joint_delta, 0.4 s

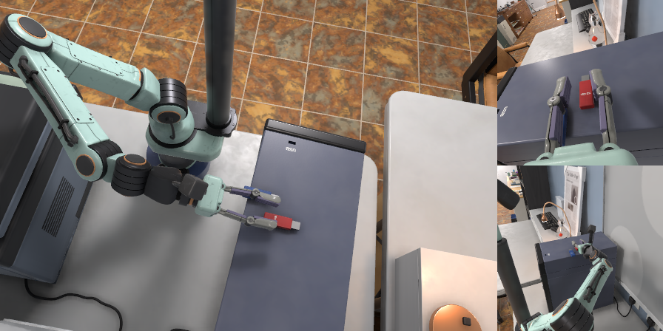R joints -107 -43 -74 126 -29 22 134, 248 229 435, 2 98 -19, 100 -2 -1, 24. Camera 433 190 979, -42 0 -91, -16 98 8

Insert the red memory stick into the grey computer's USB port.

R433456413538482453414500
